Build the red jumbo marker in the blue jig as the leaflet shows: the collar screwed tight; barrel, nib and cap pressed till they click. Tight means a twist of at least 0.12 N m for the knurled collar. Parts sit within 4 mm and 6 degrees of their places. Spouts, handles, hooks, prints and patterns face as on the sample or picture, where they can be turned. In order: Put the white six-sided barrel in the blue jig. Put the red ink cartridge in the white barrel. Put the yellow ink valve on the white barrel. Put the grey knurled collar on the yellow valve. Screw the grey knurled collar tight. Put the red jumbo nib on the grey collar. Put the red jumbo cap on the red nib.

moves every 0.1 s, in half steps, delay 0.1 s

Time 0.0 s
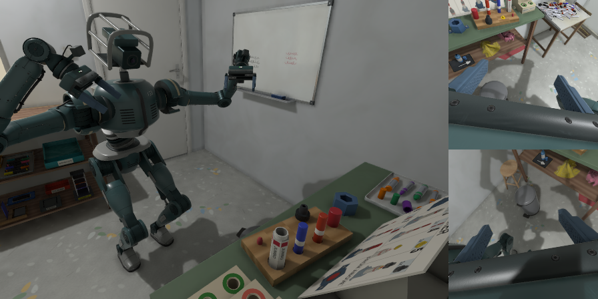C526 R413547430573568512505513401110e331567398 L517548504491556418401503513110e500577590

hold
R500496500 L500496500
R500486500e500486500 L500486500e500486500
R500472500e498470500 L500472500e500470502
R500458500e502460498 L500458500e500460498
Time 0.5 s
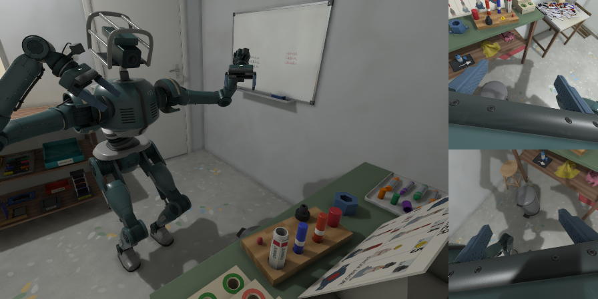C526 R413543430573568513505513401110e332563398 L517545504491556418401503513110e500574590

R500450500e509456498 L500450500e503456492
R500452500e507456497 L500450500e503456494
R500462500e500462500 L500462500e500462500
R500464500e498462500 L500464500e500462502
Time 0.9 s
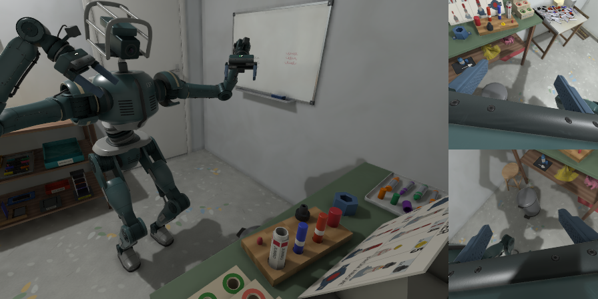C526 R413533430573568512505513401110e333554397 L517535504491556418401503513110e500564589

R500464500e500464500 L500464500e500464500
R500464500e500464500 L500464500e500464500
R500464500e500464500 L500466500e500464502
R500468500e500466500 L500468500e500466502
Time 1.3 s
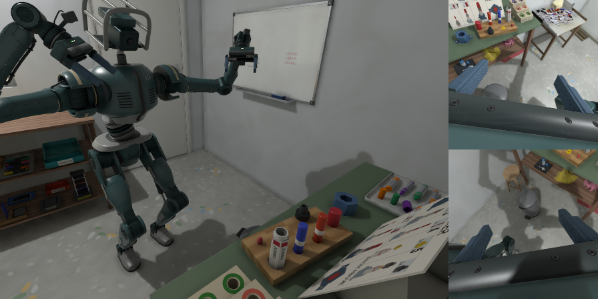C526 R413525430573568513505513401110e333546397 L517527504491556418401503513110e500556589

R500470500e500470500 L500468500e500470500
R500470500e498468500 L500470500e500470500
R500466500e500466500 L500468500e500468500
R500468500e498468500 L500470500e500468500
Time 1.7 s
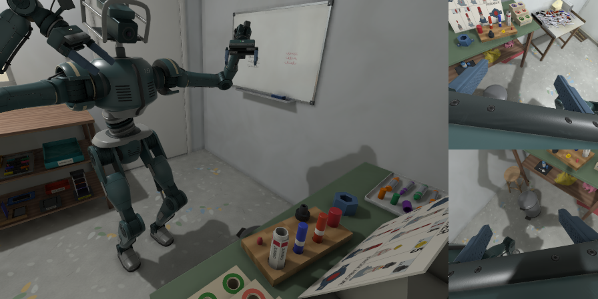C526 R413518430573568512505513401110e333539397 L517519504491556418401503513110e500549589

R500478500e489472502 L500478500e497472508
Re489484504 Le494484509
hold
hold
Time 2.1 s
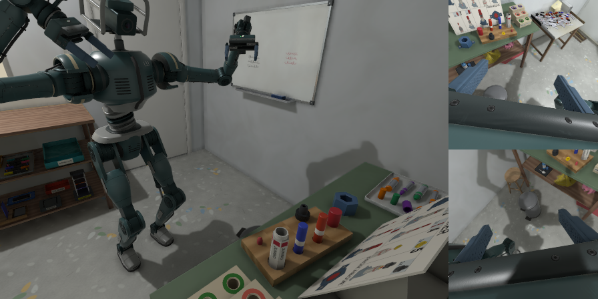C526 R413515430573568513505513401110e331535398 L517517504491556418401503513110e499545590

hold
hold
B501500500
B506499498
B514497496
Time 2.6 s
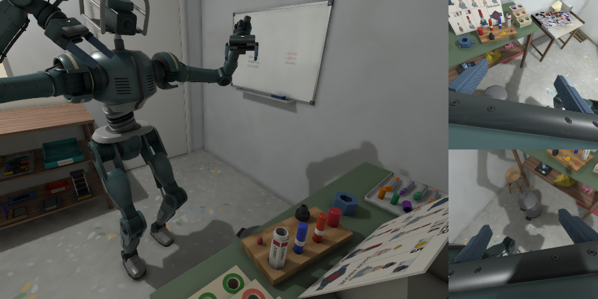C526 R413515430573568512505513401110e332535397 L517517504491556418401503513110e500545589

B524495493
B533493490
B541492487
B548490485
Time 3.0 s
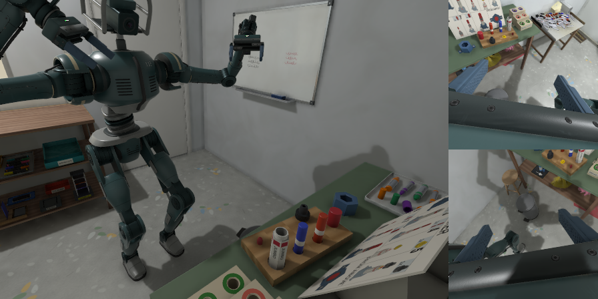C526 R418515420573568510502513401110e336535388 L524517491489556418401503515110e511545575

B553488484
B559487482
B562487481
B566486480
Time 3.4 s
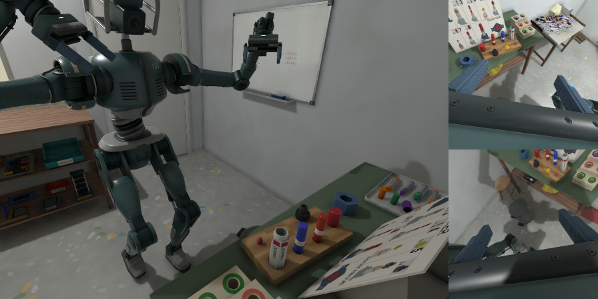C526 R427515398573568507497513401110e345535369 L537517463485556418402503520110e529545546

B566486479
B565486479
B563486481
B561487482
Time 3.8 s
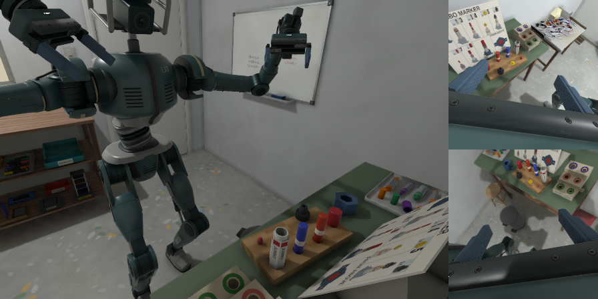C526 R437515371574568502491513401110e353535348 L551517430479556420404503527110e547545513

B557488483
B551489484
B544491486
B536493489
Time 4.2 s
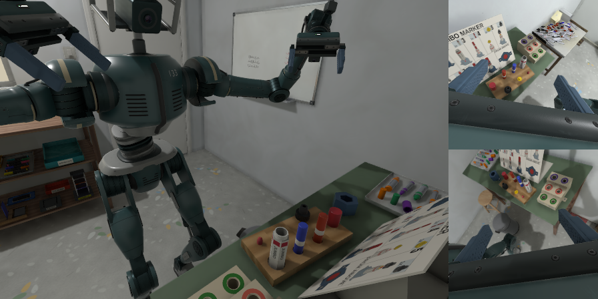C526 R444515348574568498486513402110e358535331 L560517401475556421405503531110e561545486

B527494491
B519496494
B510498497
hold
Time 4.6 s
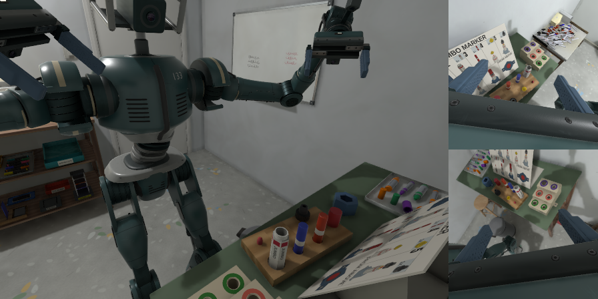C526 R447515338574568497484513402110e360535324 L564517388473556422406503534110e566545475

hold
hold
hold
L498502498500500500460
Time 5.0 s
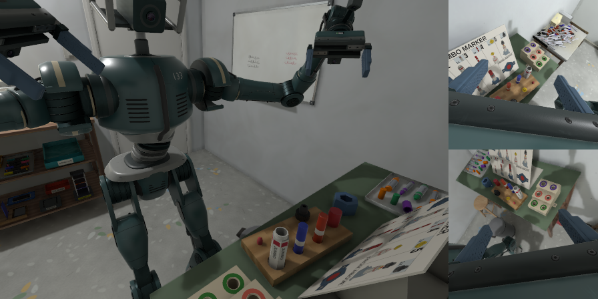C526 R446515338574568497484513402110e360535324 L564517388473556421406503534110e565545476

L492506488502498500460
L482514476506498499460
L471534460509496498460
L463552448513494498463
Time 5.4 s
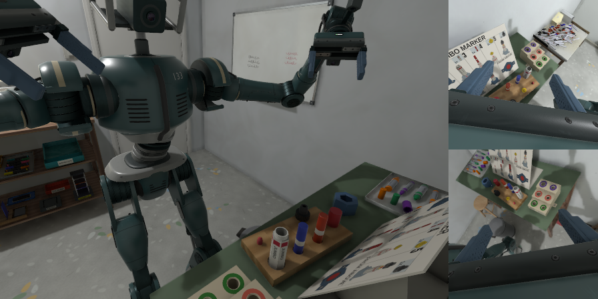C526 R447515338574568497484513402110e360535324 L561519384475558423405502533084e566546473

L458564443513492498500
L456570443513492498500
L457574445514492499500
L459576448515492497500
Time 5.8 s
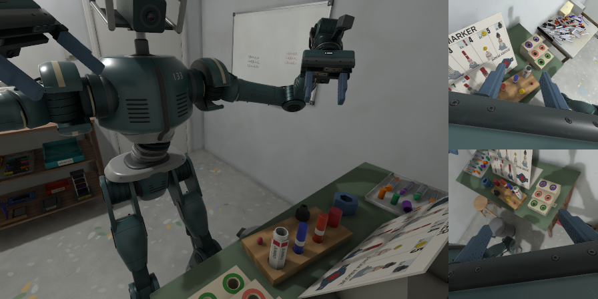C526 R447515338574568497484513402110e360535324 L552534372480566428404501527051e566550465

L461576448515494497500
L462578450514494499500
L464580453514492499500
L464582455515492497500
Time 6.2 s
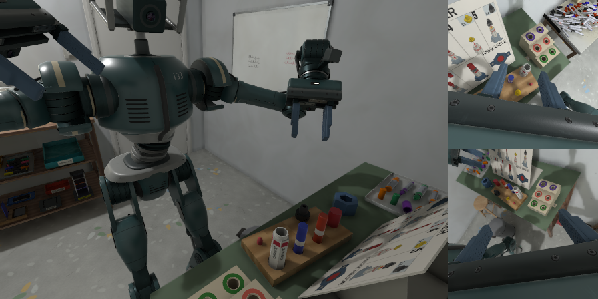C526 R447515338574568497484513402110e360535324 L543551361485574435402500522051e565555455

L466584455515492497500
L467584457514492499500
L470582462513492498500
L476576467511494498500
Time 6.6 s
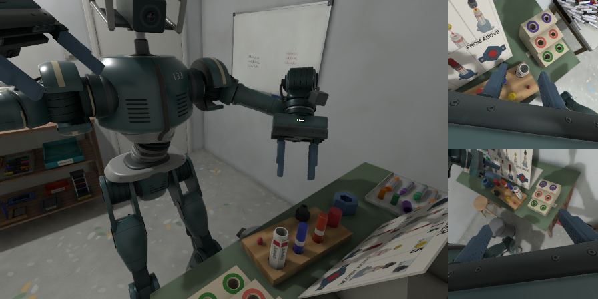C526 R447515338574568497484513402110e360535324 L536570351490582443401499516051e562561445

L480562474509496498500
L487542483506496499500
L493520493504498499500
hold
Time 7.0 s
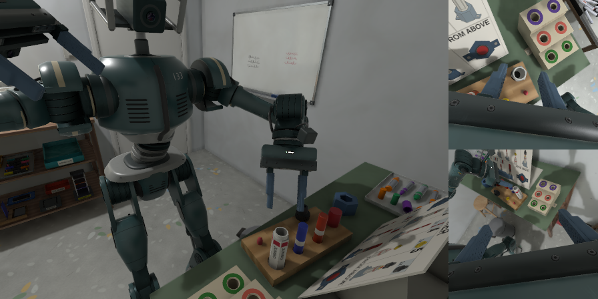C526 R447515338574568497484513402110e360535324 L532582346493585448401500513051e559564440

hold
hold
hold
L502516498500502500500
L503534496500506502500
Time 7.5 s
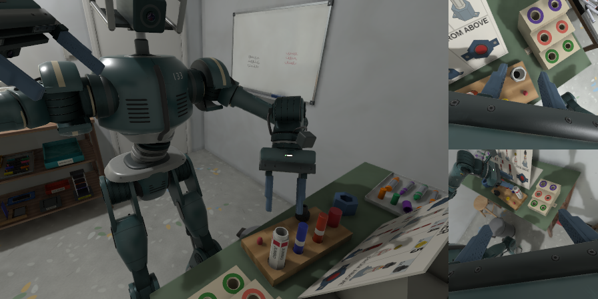C526 R446515338574568497484513402110e360535324 L532583346493585448401500513051e559564440

L503552494500510502500
L503560494500510500500
L503562496
L500556498500502500500
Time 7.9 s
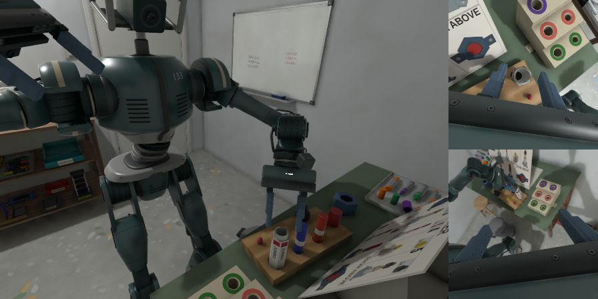C526 R447515338574568497484513402110e360535324 L532595345490585449402499519051e558569443

L500550500
L500544500
L500534500
L500524500
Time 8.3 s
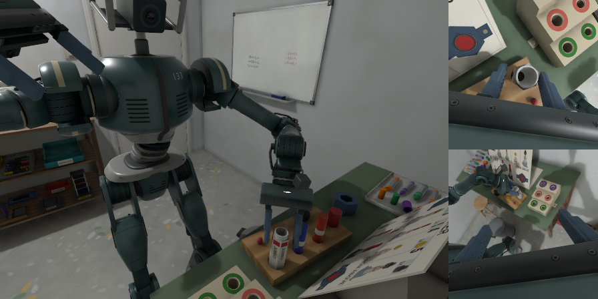C526 R447515338574568497484513402110e360535324 L532605345489585449402499520051e556573445

L500512500
hold
hold
L498500500500500500470
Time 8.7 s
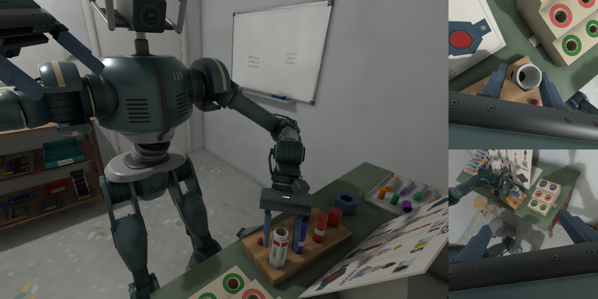C526 R447515338574568497484513402110e360535324 L532607345489585449402499520051e556573445

hold
hold
hold
hold
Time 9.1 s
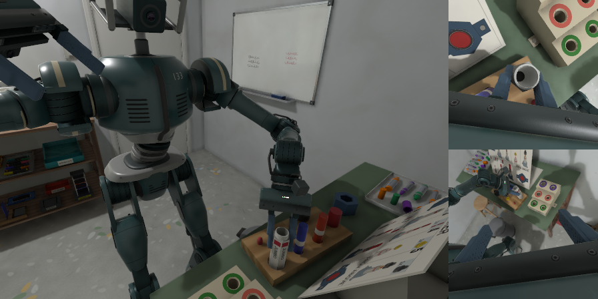C526 R447515338574568497484513402110e360535324 L532607344489585449402499520033e556573445

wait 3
L502482500
L502462500500498500500
L502444500500492500500
L504432503500486500500
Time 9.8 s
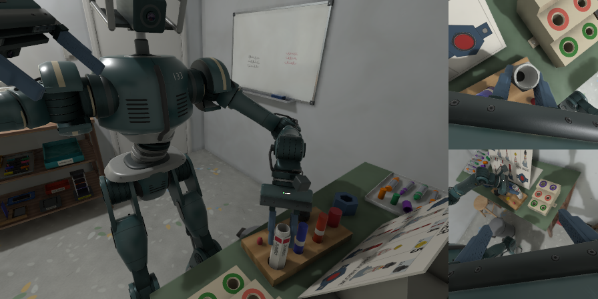C526 R447515338574568497484513402110e360535324 L532601345490585449402499518033e557571444

L509416508500482500500
L522406514500476500500
L541416530500474500500
L561434546500474500500
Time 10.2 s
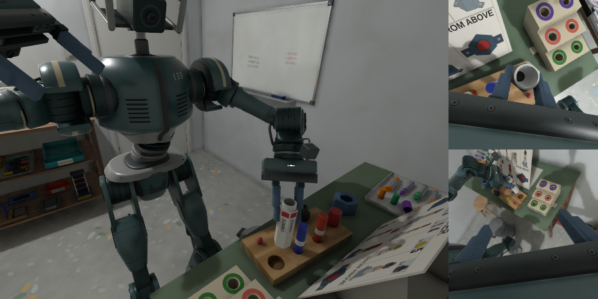C526 R446515338574568497484513402110e360535324 L536582347498585447400500502033e560563443

L577460559502472500500
L582482564502474500500
L585498567500474500500
L585506567500474500500
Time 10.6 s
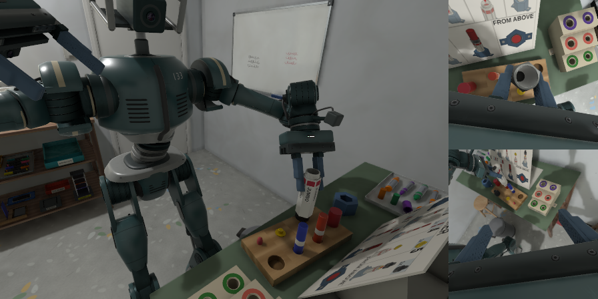C526 R447515338574568497484513402110e360535324 L553575360509585449402499482033e564559458

L585512567500474500500
L585516567500472500500
L583522566500472500500
L582528564500474498500
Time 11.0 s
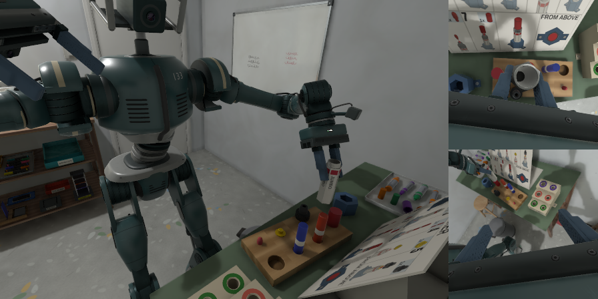C526 R447515338574568497484513402110e360535324 L572578375519585452408499462033e564555475

L578534561500474498500
L571538556502476500500
L552536540500482500500
L530532524500486500500
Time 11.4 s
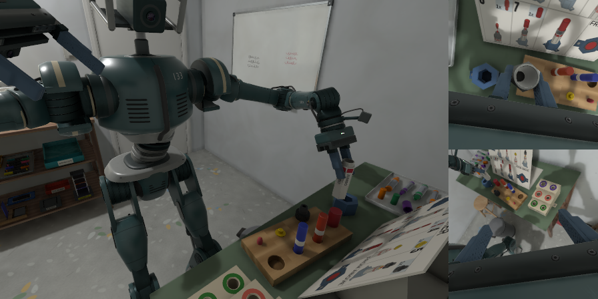C526 R447515338574568497484513402110e360535324 L588586388528586456416499445033e561552486

L512518510
L504506503
hold
hold
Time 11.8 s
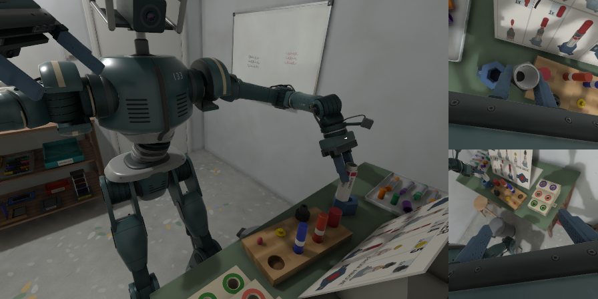C526 R447515338574568497484513402110e360535324 L591589390530586458419499442033e561552487

L514504513
L527508527500498498500
L539512540
L545516545502498498500
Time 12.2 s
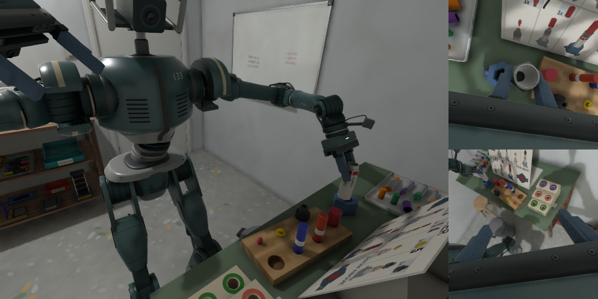C526 R447515338574568497484513402110e360535324 L596591395531585458419500441033e560549491

L536518537
L522520522
L510522510
L504524503
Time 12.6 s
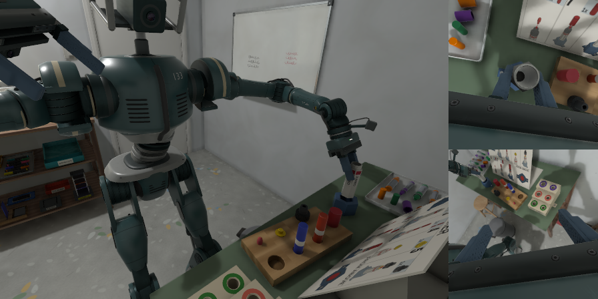C526 R447515338574568497484513402110e360535324 L602596401531586459420501441033e559546494

L500526500
L498526500
L500530500
L500536500
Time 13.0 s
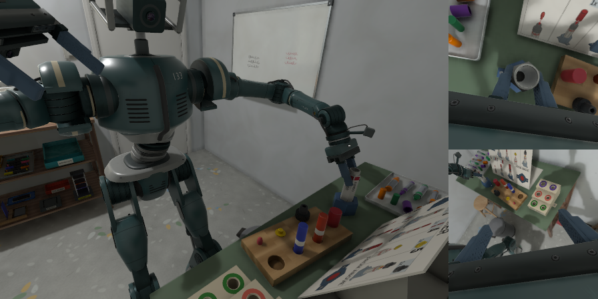C526 R446515338574568497484513402110e360535324 L602601401531586459420500441033e558548494

L500536502
L502544500
L502548500
L502558500
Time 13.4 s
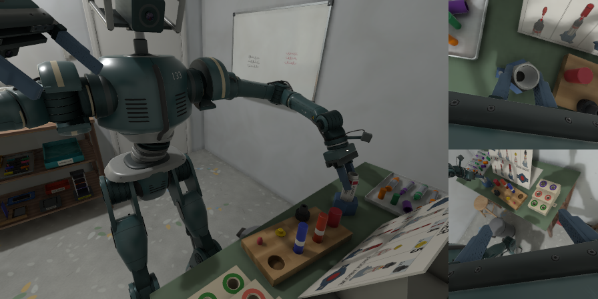C526 R446515338574567496484513402110e360535324 L601606401532585458420501441033e558549494

L502544500
hold
hold
hold
L500528502
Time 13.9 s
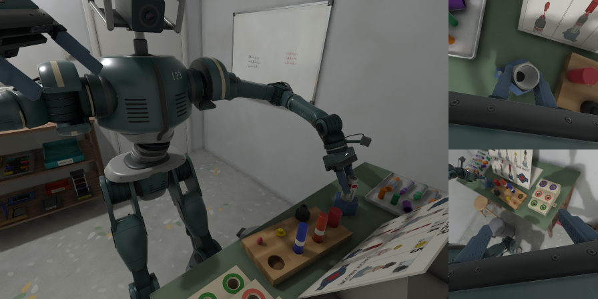C526 R446515338574567496484513402110e360535324 L601607401532585458419501441033e558550494

L500520502
L500510500
L500504500502500502514
L500502500
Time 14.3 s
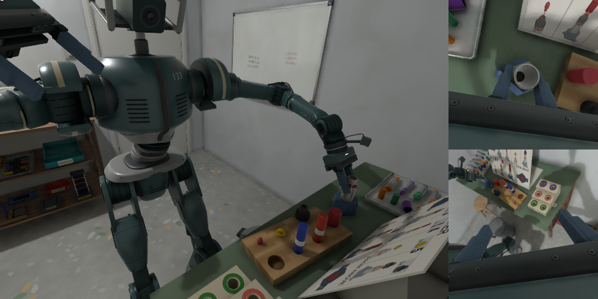C526 R446515338574568497484513402110e360535324 L601607401531585458419500441038e558550494

hold
hold
hold
hold
L500482500
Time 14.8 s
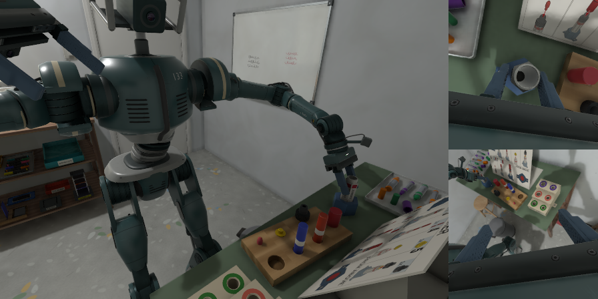C526 R447515338574568497484513402110e360535324 L602607401531586459419500441047e558550494

L500464500
L500450502
L498444500500500500491
L488446488
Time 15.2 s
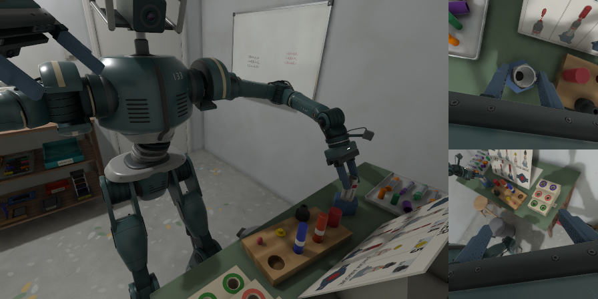C526 R447515338574568497484513402110e360535324 L602598401531586459420500441047e559547495

L474456475500504500500
L454474453500506500500
L437490433500508500500
L428498426500510500500
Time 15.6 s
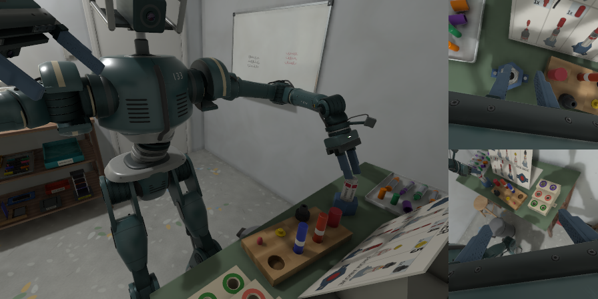C526 R447515338574568497484513402110e360535324 L594590393530586458418500443038e561552488

L428502426500508500500
L426504425500508500500
L426504425500510500500
L432504428500510500500
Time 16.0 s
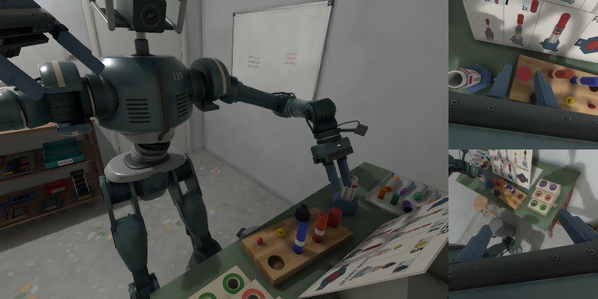C526 R447515338574568497484513402110e360535324 L578590376527586456414501449038e562561472

L435504433500508500500
L449504448500506500500
L466502465
L484500485500502500500
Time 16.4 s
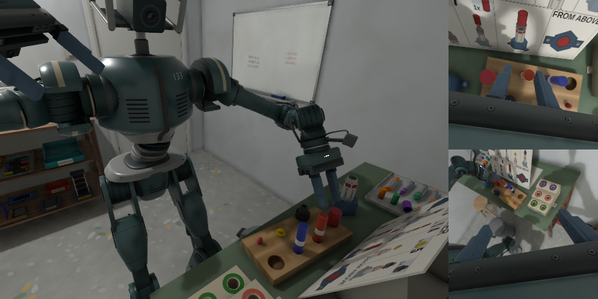C526 R446515338574568497484513402110e360535324 L565591363525586455411501454038e561566459

L495500495
hold
hold
hold
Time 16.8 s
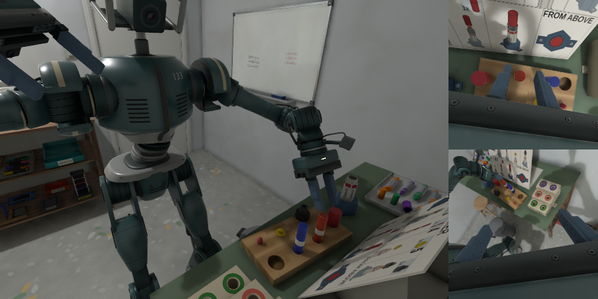C526 R447515338574568497484513402110e360535324 L564591362524586454411501454038e561566458

hold
L502500502
hold
L500502502
hold
L500500500
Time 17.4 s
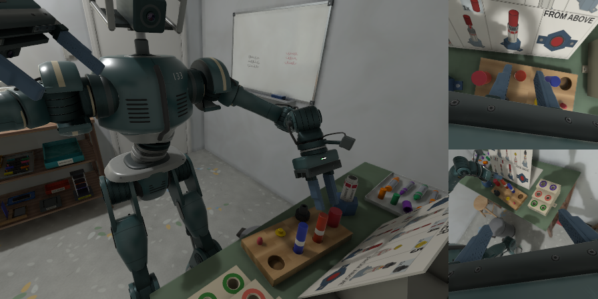C526 R447515338574568497484513402110e360535324 L564591362524586454411501454038e561566459

hold
L500504500
L500516500498500502500
L502526500
L502532500
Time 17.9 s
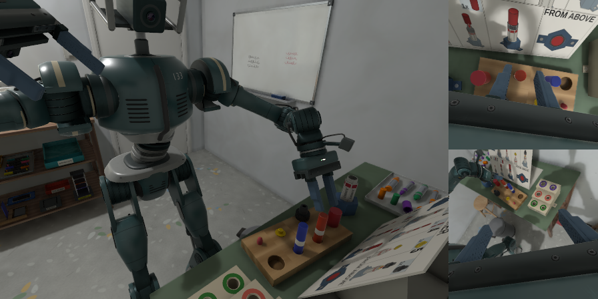C526 R447515338574568497484513402110e360535324 L564594362524585454411500454038e561567460

L500532500
L500524500
L500514500
hold
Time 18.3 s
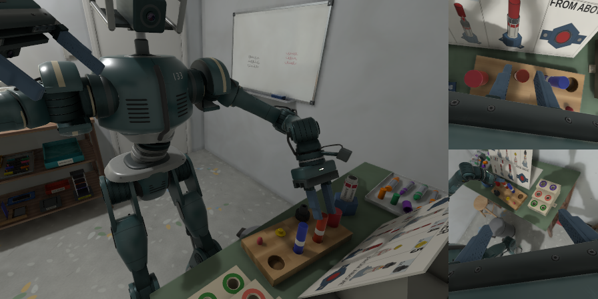C526 R447515338574568497484513402110e360535324 L564599362524585454411500454038e560569461

hold
L500500500500500500479
hold
hold
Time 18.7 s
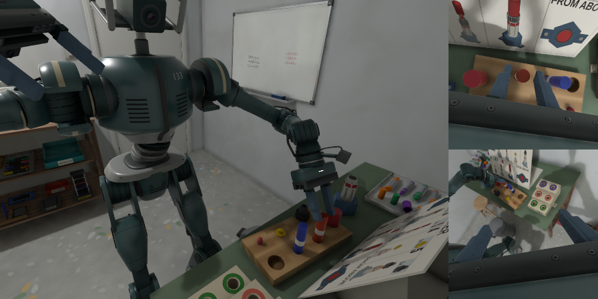C526 R447515338574568497484513402110e360535324 L564600362524585454411500454028e560569461

hold
hold
hold
L500500500500500500495
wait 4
L500484500
L500466500
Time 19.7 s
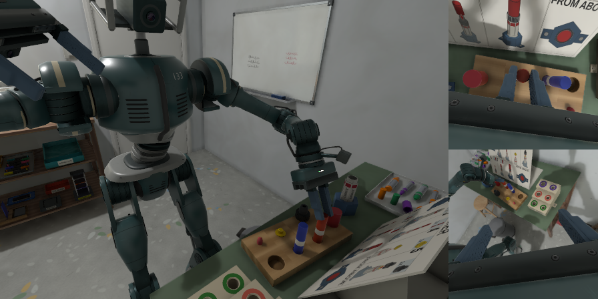C526 R447515338574568497484513402110e360535324 L564600363524585454411500454021e560569461

L502448502500496500500
L507436507500492500500
L521426518500486500500
L535422533500482500500
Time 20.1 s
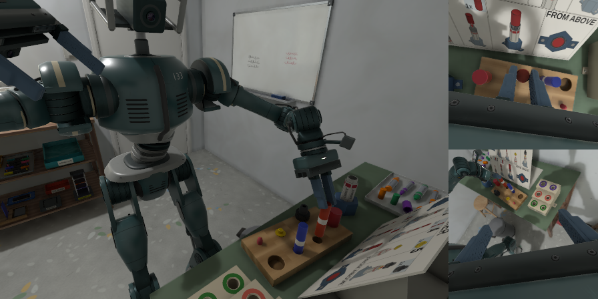C526 R447515338574568497484513402110e360535324 L565587364526585455413500451021e562564459

L546430549500482500500
L558440560500480500500
L565456565500480500500
L568466570500480500500
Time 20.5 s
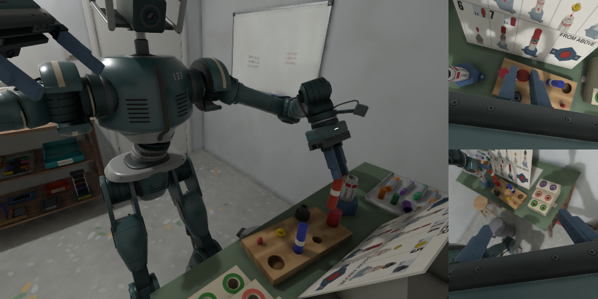C526 R447515338574568497484513402110e360535324 L577573375532585459421500438021e564557468

L570476572500480500500
L572482572500480500500
L568488570502482498500
L563492567502484498500
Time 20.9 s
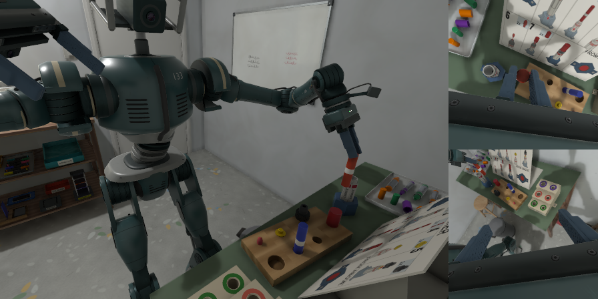C526 R447515338574568497484513402110e360535324 L592568391538585464432500427021e563551481

L549496552500486500500
L532498534500490500500
L517498517
L505500505
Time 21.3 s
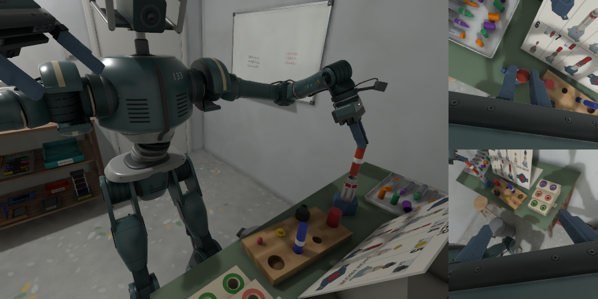C526 R447515338574568497484513402110e360535324 L602567401541586468438500421021e562547487

hold
hold
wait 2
L498500498
hold
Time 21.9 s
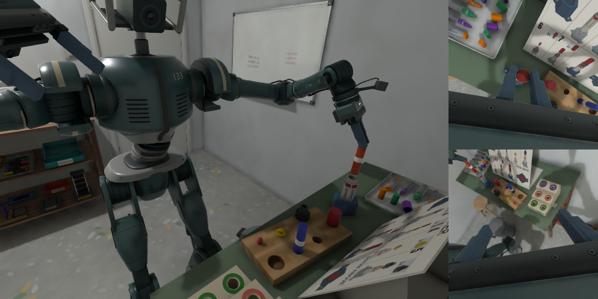C526 R447515338574568497484513402110e360535324 L602567401541586468438500421021e562547487

hold
hold
L500510500
L500522500
L500524502
